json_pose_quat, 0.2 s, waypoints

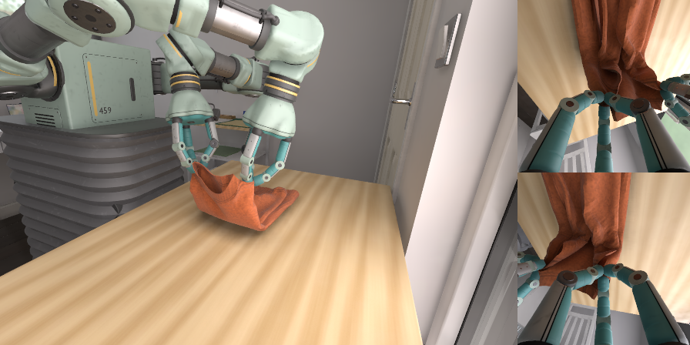R 550 -113 886, -24 -11 -97, 80 -59 -13, 3, tips 0 -9 147, 8 3 146, -10 5 146. L 422 -104 886, 27 -20 -94, 89 43 16, 4, tips 0 9 147, 9 -3 147, -11 -5 146. Base. Camera 725 -540 1050, -34 89 -32, 93 37 5
{"right": {"position": [0.550, -0.113, 0.886], "rotation": [0.003, -0.882, -0.453, 0.132], "gripper": 0.003, "thumb": [0.000, -0.009, 0.147], "index": [0.008, 0.003, 0.146], "middle": [-0.010, 0.005, 0.146]}, "left": {"position": [0.422, -0.104, 0.886], "rotation": [0.170, 0.534, 0.828, -0.011], "gripper": 0.004, "thumb": [0.000, 0.009, 0.147], "index": [0.009, -0.003, 0.147], "middle": [-0.011, -0.005, 0.146]}, "base": [0.000, 0.000, 0.000]}

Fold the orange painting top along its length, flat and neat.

{"right": {"position": [0.556, -0.060, 0.903], "rotation": [-0.077, -0.880, -0.453, 0.123], "gripper": 0.001, "thumb": [0.000, -0.006, 0.145], "index": [0.005, 0.003, 0.145], "middle": [0.001, -0.001, 0.140]}, "left": {"position": [0.427, -0.052, 0.903], "rotation": [0.197, 0.531, 0.823, -0.040], "gripper": 0.000, "thumb": [0.000, 0.007, 0.146], "index": [0.005, -0.003, 0.146], "middle": [0.001, 0.001, 0.140]}}
